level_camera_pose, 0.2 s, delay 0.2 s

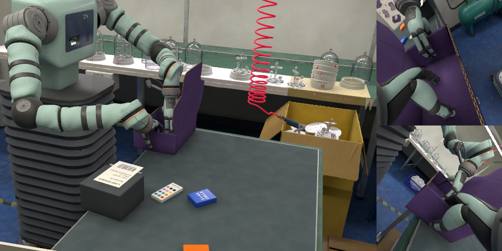R -95 560 1161, 11 97 21, 42 -23 88, 34, tips 13 27 105, 18 72 105, 3 74 106. L -54 560 1293, -6 95 31, -17 -32 93, 67, tips 13 -1 105, 18 -83 105, 3 -78 106. Base. Camera 1416, 2 39 92, 100 -4 0
R476640540511597521542477588034t500500500i500500500m500500500 L486640573494595531483468593067t500500500i500500500m500500500 B500500500

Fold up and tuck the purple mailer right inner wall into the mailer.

R476640540514595527541470586004t504536480i499471494m500483497 L486642574493594534484465592062i500513501m500498501
